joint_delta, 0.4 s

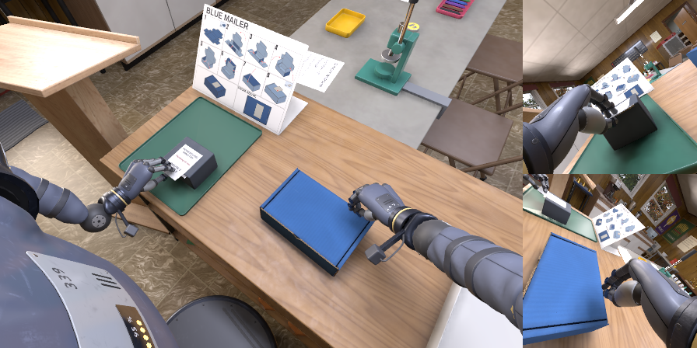R joints 91 21 -146 77 53 23 39, 569 -57 138, 9 26 -96, 33 90 28, 0, tips 16 44 124, 24 54 125, 6 51 125, -9 41 60, -21 41 54. L joints -35 60 -39 98 -95 -71 149, 304 403 85, 76 12 -64, -63 -11 -77, 3, tips 15 -39 125, 24 -57 126, 6 -57 126, -10 -40 66, -21 -39 59. Torso joints 851. Base. Camera 213 -135 794, 34 41 -85, 73 -68 -4

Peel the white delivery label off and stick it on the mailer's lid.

R500500500500500499500501t500504499i500498499m500498499r500500500l500500501 L500500500500500501500497t503472487i497514494m499513494r500500497l500500497 B500500500
